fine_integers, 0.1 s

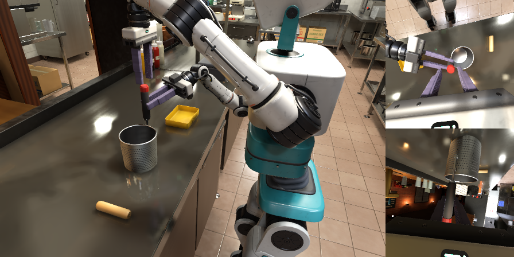R 502 -8 218, 56 79 -25, -82 58 0, 26. L 504 -5 317, 0 0 -100, 14 99 0, 50. Base. Camera 147 754 620, 20 -83 -52, -97 -24 2
50241,-790,21754,-8652,16675,6656,2614,50397,-522,31738,-2139,-31325,3,5045,0,0,0

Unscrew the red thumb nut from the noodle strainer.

50277,-757,21160,-8676,16723,6651,11,50508,-259,30457,-2102,-31307,12,5045,-25,-1,0
